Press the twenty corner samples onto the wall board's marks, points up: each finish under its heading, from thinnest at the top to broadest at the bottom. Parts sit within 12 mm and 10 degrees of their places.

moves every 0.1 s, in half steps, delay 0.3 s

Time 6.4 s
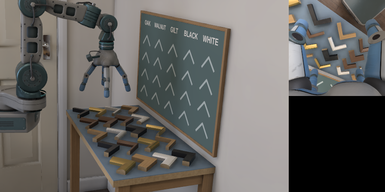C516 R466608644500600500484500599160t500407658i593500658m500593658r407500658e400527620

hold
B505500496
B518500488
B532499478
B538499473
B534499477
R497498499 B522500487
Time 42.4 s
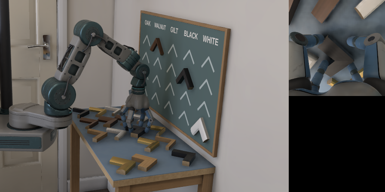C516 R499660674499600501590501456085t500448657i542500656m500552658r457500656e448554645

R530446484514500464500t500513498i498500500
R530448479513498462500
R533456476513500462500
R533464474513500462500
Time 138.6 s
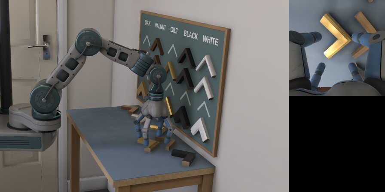C516 R517653627499600499590500457099t500441657i559500657m500559657r441500657e451559622

R498534501
R500532500
R500520500
hold
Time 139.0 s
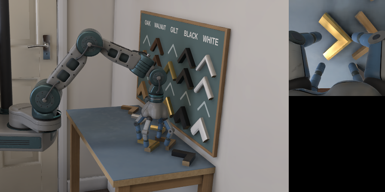C516 R517657627499600498590500456099t500441657i559500657m500559657r441500657e453560623

hold
hold
hold
Rt500512500i488500500m500488500r512500500
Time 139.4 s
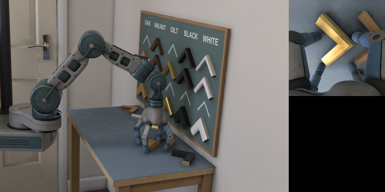C516 R517660627499600498590500456099t500441657i559500657m500559657r441500657e454561623

R498498501500498500500
Rt500512500i488500500m500488500r512500500
Rt500499500i497500500m500499500r502500500
Rt500500499i492500499m500497499r508500499
R500498500t500503499i486500497m500492498r514500497
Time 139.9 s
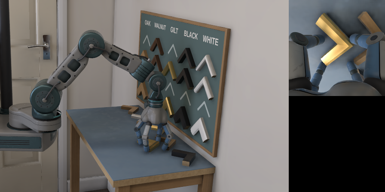C516 R517660628499600498590500457079t500451657i553500658m500550657r447500658e454561623

R500486500t500507499i484500497m500489498r516500497
R501472502501500497500t500505499m500491498r516500497
R505458513505500485500
R512450523510500472500
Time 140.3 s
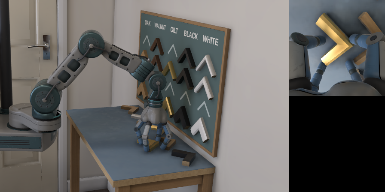C516 R517660628499600498590500457071t500454656i552500658m500544656r448500658e454561623

R511448532514498464500
R510450537515498462500
R508456540515498462500m500501500
R508462540516498464500
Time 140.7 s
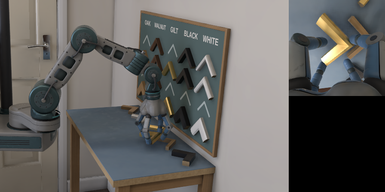C516 R519650632516599503589487457060t500458656i552500658m500537655r448500658e444555621

R505468539516498464500
R505472539516498464500
R503474540516498464500
R503476540516498464500m500499500
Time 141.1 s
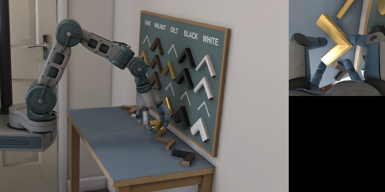C516 R521641641542590514583468455061t500458656i552500658m500538655r448500658e431550619

R501474540515498462500
R499474539515500462500
R498472538516500464500
R498472538516498464500
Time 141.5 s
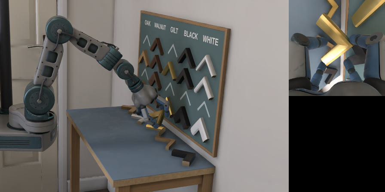C516 R523636649564574523573452452061t500457656i552500658m500538655r448500658e423548618

R498470538515498462500
R496470538515498462500
R497468540513498462500
R500468539513498462500e515514520
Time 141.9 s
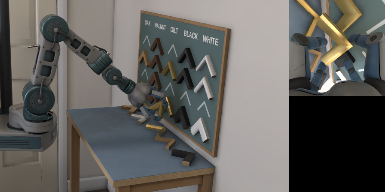C516 R523629657580551530559439446060t500457656i552500658m500537655r448500658e420548618

R508468540515500462500
R511466539516500464500e531526546
R522466543515498462500e539536555
R528468538514498464500
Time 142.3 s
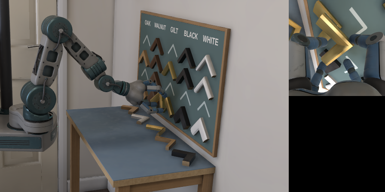C516 R523623665590528534544432441060t500457656i552500658m500537655r448500658e422549621

R519480525508498477500
R508492510503500490500
hold
R502500499
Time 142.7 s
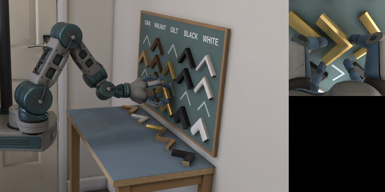C516 R527615673593501537527429435060t500457656i552500658m500537655r448500658e430557633

hold
hold
hold
R515500505
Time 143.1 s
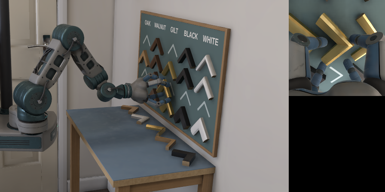C516 R528615673593500537526429435060t500457656i552500658m500537655r448500658e430558633

R530500510
R530500511
R523500508
R510500504
R508500503
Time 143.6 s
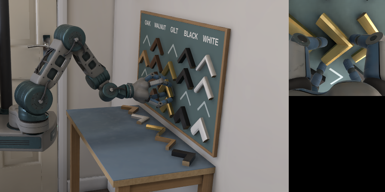C516 R532615675593500537526429435060t500457656i552500658m500537655r448500658e433558634

hold
hold
Rm500501500r515500497
Rt500496501i490500498m500506501r510500498
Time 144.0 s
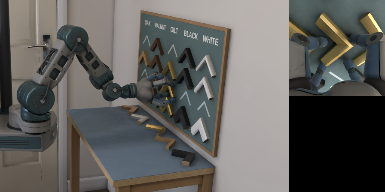C516 R533615675593500537526429435060t500457656i552500657m500537655r448500658e434558634

Rt500489502i500500499m500515503r500500499
Rt500485501i506500500m500520502r494500500
R503500501t500488501i507500501m500517502r493500501
Rt500489501i507500501r493500501
Rt500493500i507500500m500507500r497500500
Rt500495500i507500500m500505500
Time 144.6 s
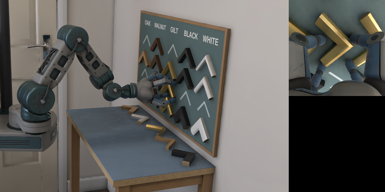C516 R533615675593500537526429435085t500447657i554500657m500552657r445500657e434558634

Rm500501500
Rt500499500i500500501m500498500r502500500
R498500501t500506500i491500500m500491500r508500500
R483500494t500511500i483500499m500484499r515500499
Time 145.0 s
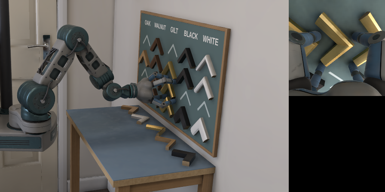C516 R533615675593500537526429435103t500438657i560500657m500561658r441500657e434558634

R465502484499500503500t500513499i482500498m500483498r516500498
R456512472494500513500t500498500i506500500m500506500r494500500
R460526464490502528500i511500500r489500500
R472534462486502536500i512500501r488500501
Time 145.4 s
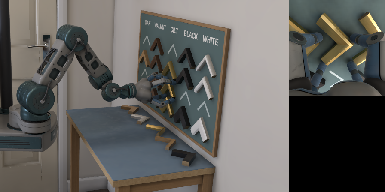C516 R530615674593501537527429435080t500448657i549500657m500547657r450500657e432557633

R481534464485500538500t500497500
R490534470485498538500
R496532469485498538500
R500530468484498536500
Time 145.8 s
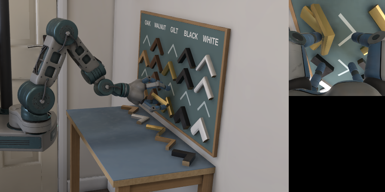C516 R523622666591524535541431440098t500441657i559500658m500558658r441500658e424550624

R502530467484498536500
R504530468485500538500
R504530468485500538500
R504528468485500538500
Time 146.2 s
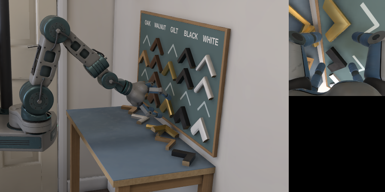C516 R523628660582547532557437447099t500441657i559500658m500559657r441500658e420549619

R504526468484500536500
R505526470484500536500
R506524467484502536500
R504524468485502538500
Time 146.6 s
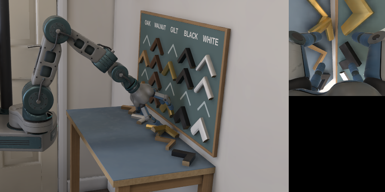C516 R523636653564573526574451454099t500441657i559500658m500559657r441500658e424549618

R504522468485500538500
R505522470484500536500
R505524470484502536500
R507528474484502536500
